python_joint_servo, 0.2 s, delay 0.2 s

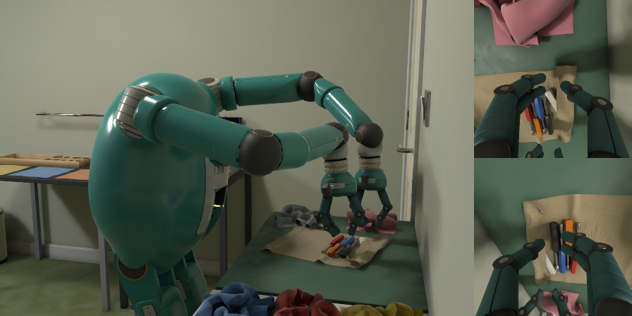R joints 77 36 -66 94 69 -91 -95, 479 -66 893, 13 -4 -99, -96 24 -14, 25, tips 0 -21 146, 12 20 147, -12 20 147. L joints 101 35 -105 73 -74 62 32, 544 86 877, 6 -1 -100, 93 -37 6, 22, tips 0 20 146, 12 -19 147, -12 -19 147. Torso joints 486. Base. Camera 572 -1354 1299, -27 95 -17, 96 27 -1
right.servo_j([1.346, 0.624, -1.154, 1.636, 1.212, -1.593, -1.653])
right.gripper.move(0.025)
right.move_thumb(0.000, -0.021, 0.146)
right.move_index(0.012, 0.020, 0.147)
right.move_middle(-0.012, 0.020, 0.147)
left.servo_j([1.759, 0.607, -1.834, 1.272, -1.294, 1.076, 0.557])
left.gripper.move(0.022)
left.move_thumb(0.000, 0.020, 0.146)
left.move_index(0.012, -0.019, 0.147)
left.move_middle(-0.012, -0.019, 0.147)
torso.move(0.486)
base.move(0.000, 0.000, 0.000)

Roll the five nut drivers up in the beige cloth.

right.servo_j([1.325, 0.681, -1.128, 1.549, 1.275, -1.573, -1.798])
right.move_thumb(0.000, -0.022, 0.146)
left.servo_j([1.772, 0.615, -1.840, 1.266, -1.293, 1.069, 0.663])
left.move_thumb(0.000, 0.021, 0.146)
